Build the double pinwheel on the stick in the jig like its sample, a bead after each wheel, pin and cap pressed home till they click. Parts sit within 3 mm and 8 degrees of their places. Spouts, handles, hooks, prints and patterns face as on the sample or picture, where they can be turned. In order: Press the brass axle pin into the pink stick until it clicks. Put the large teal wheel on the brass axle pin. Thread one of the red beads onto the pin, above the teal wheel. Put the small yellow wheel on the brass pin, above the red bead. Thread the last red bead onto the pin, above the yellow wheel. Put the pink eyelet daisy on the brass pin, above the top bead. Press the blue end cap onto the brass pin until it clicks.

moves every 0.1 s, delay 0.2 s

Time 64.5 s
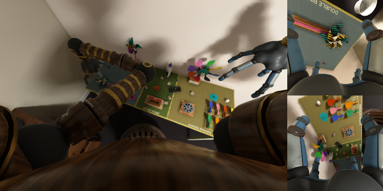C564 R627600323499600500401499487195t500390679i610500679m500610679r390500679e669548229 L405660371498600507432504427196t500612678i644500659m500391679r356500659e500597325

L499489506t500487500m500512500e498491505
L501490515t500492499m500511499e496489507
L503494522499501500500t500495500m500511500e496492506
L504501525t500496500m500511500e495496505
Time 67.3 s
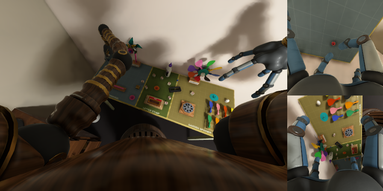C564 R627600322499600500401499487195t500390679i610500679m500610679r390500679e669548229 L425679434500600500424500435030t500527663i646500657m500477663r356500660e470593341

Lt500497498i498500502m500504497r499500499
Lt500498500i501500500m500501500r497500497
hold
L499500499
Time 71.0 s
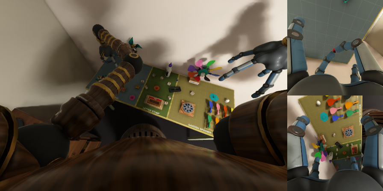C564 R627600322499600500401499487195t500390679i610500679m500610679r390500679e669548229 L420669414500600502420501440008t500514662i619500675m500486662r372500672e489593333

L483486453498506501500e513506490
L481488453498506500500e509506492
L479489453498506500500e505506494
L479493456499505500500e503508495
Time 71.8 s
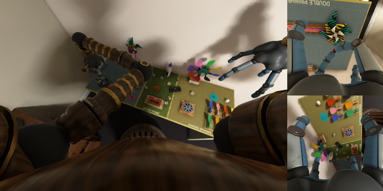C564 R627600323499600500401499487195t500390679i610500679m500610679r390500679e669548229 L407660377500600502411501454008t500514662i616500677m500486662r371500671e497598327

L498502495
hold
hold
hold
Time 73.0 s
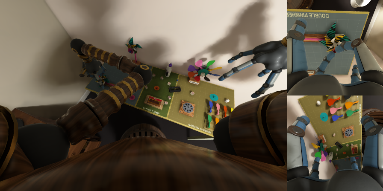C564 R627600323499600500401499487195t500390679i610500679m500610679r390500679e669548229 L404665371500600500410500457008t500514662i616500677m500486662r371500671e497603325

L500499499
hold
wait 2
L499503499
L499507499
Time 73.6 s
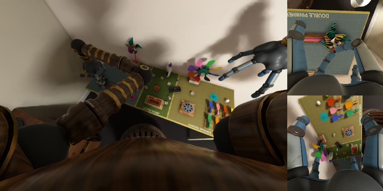C564 R627600323499600500401499487195t500390679i610500679m500610679r390500679e669548229 L405665371500600500410500457008t500514662i616500677m500486662r371500671e497603325

L499510499e501503498
L499511499e501503498
L499509499e501503498
L499505499t500496497m500506496
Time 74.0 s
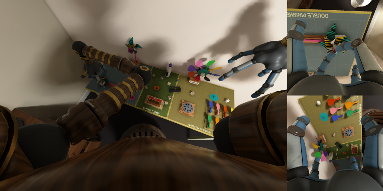C564 R627600323499600500401499487195t500390679i610500679m500610679r390500679e669548229 L405669371500600500410500457008t500514662i616500677m500486662r371500671e497604324

L499502499t500499499m500502499
Lt500501500m500499500
Lt500501500m500499500
Lt500502500m500498500
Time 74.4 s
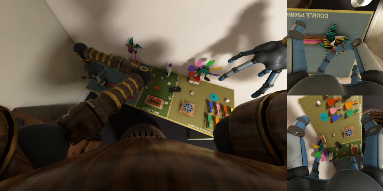C564 R627600323499600500401499487195t500390679i610500679m500610679r390500679e669548229 L404670371500600500410500457010t500515662i616500677m500485662r371500671e497604324

Lt500502500m500498500
Lt500506500i506500497m500494500r497500498
Li517500491m500495500r492500494
Li517500490r489500492
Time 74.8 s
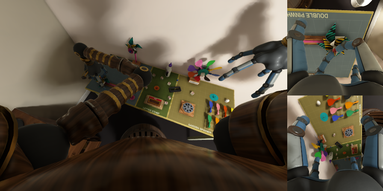C564 R627600323499600500401499487195t500390679i610500679m500610679r390500679e669548229 L404671371500600500410500457017t500518662i617500677m500482662r371500671e497604324

Li516500489r492500494
Li513500490r494500495
Li512500491r495500496
Li508500494r495500496
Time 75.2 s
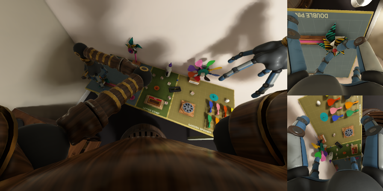C564 R627600323499600500401499487195t500390679i610500679m500610679r390500679e669548229 L404671371500600500410500457024t500522662i638500664m500478662r362500665e497604324

hold
Lt500501501i501500499r495500495
Lr496500496
Lr496500496
L500499499i502500498r497500497
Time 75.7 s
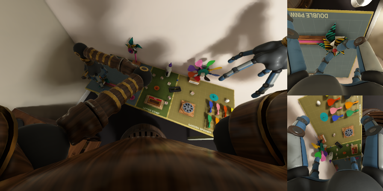C564 R627600323499600500401499487195t500390679i610500679m500610679r390500679e669548229 L404671371500600500410500457024t500522663i645500658m500478662r358500661e497604324

L500493499
L500485499t500497500i502500498m500502501r495500496
L501474496t500498499i501500499m500502499r495500495
L506467491t500495497i499500501m500507496r498500498e510486500
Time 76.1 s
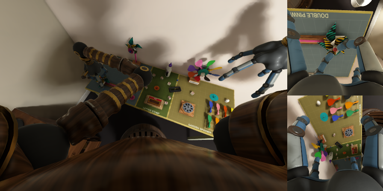C564 R627600323499600500401499487195t500390679i610500679m500610679r390500679e669548229 L405668371500600500410500457024t500522663i644500659m500478662r360500663e497604324

L522476485500502500500t500499499i502500498m500502499r496500496e523490488
L538490479500503500500t500497498i501500499m500504498r497500497e535498473
L545497476499503500500t500502501i503500497m500497502r494500495e538502465
L545499476499503500500t500501502i504500496m500498502r497500497e536502463
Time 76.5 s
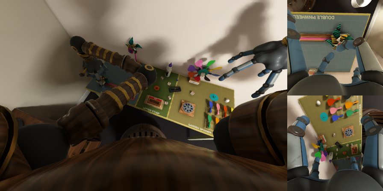C564 R627599323499600500401499487195t500390679i610500679m500610679r390500679e669548229 L412658366500600501409500458016t500518661i643500660m500483661r360500663e502600322

L544503476499503499500r495500496e535502461
L544506475499503499500i505500496r497500497e533503458
L543509475499503499500i503500497e531503455
L542512475499504500500e528503453
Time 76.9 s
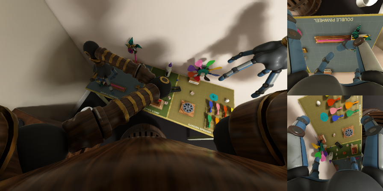C564 R627600323499600500401499487195t500390679i610500679m500610679r390500679e669548229 L432658356500600501407500462019t500519663i643500660m500481662r356500659e519601306

L541516476499504500500
L541518476500503499500
L540519476500503499500
L539521476499503499500e516500452
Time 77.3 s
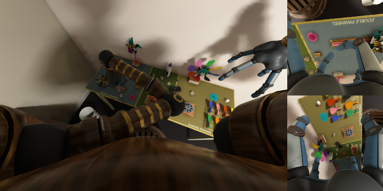C564 R626600323499600500401499487195t500390679i610500679m500610679r390500679e669548230 L454665344499600501405500468019t500519663i646500658m500481663r354500658e534603278

L535522480499503499500e512499458
L529523485e508501464
L519519491500502500500
L511513496
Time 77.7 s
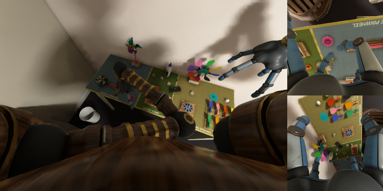C564 R626600323499600500401499487195t500390679i610500679m500610679r390500679e669548230 L468674337500600500404500472019t500519663i646500658m500481663r354500658e538604262

L504507499
L501502499
L499499499500500499500
hold
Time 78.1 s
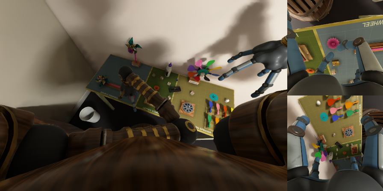C564 R626600323499600500401499487195t500390679i610500679m500610679r390500679e669548230 L473679335499600500404499473019t500519663i646500658m500481663r354500658e539606255

hold
hold
L500504497
L501510495
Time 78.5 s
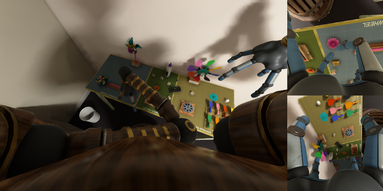C564 R626600323499600500401499487195t500390679i610500679m500610679r390500679e669548230 L473679335500600500404500473019t500519663i646500658m500481663r354500658e539605256

L501515494
L500518495
L500515497
L500509498
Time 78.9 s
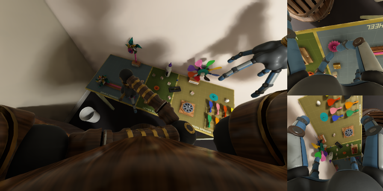C564 R626600323499600500401499487195t500390679i610500679m500610679r390500679e669548230 L473686333500600500404500473019t500519663i646500658m500481663r354500658e538608253

L499504499
hold
hold
L500499499t500497500m500502501
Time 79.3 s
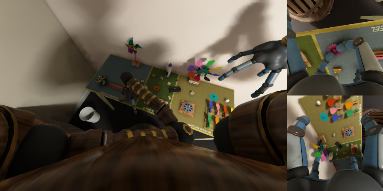C564 R626600323499600500401499487195t500390679i610500679m500610679r390500679e669548230 L473688333500600500404500473019t500519663i646500658m500481663r354500658e538610252

Lt500495500m500505501
Lt500495500m500505500
Lt500495499m500506499
Lt500495500m500506500
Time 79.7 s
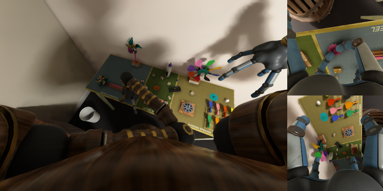C564 R626600323499600500401499487195t500390679i610500679m500610679r390500679e669548230 L474688333500600500404500473012t500515663i646500658m500484664r354500658e538609252

Lt500495500m500505500
Lt500500499m500501498
Lt500499497i496500504m500504496r504500504
Li493500506r507500506
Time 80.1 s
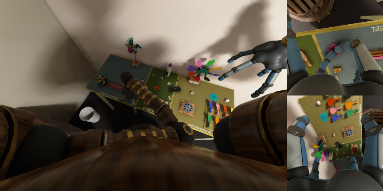C564 R626600323499600500401499487195t500390679i610500679m500610679r390500679e669548230 L474688333500600500404500473004t500511664i646500658m500488664r354500658e538609252

Lt500497499i492500506m500504498r508500506
Li495500504r504500504
Li494500504r505500504
Li494500504r506500504
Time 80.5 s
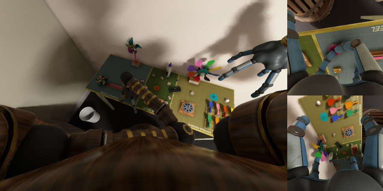C564 R626600323499600500401499487195t500390679i610500679m500610679r390500679e669548230 L474688333500600500404500473004t500512663i638500664m500488663r362500664e538609252

L499499499t500497498m500505497r504500503
L499495500t500495496i495500503m500508494r504500502
L498489501i494500504m500509494r506500503e503493504
L494481505t500494496i493500504r507500504e503491510
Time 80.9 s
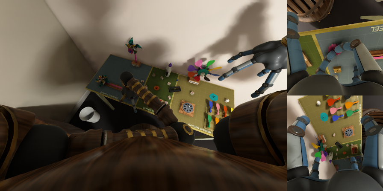C564 R626600323499600500401499487195t500390679i610500679m500610679r390500679e669548230 L474688333500600500404500473004t500512663i632500668m500488663r367500668e538609252

L489475510t500493495i493500504m500510493r507500504e501492518
L480471515i493500504m500511492r507500504e498493529
L472470519500499500500t500493494i493500504r507500504e494495538
L463479522500498500500i494500503r507500504e488499546
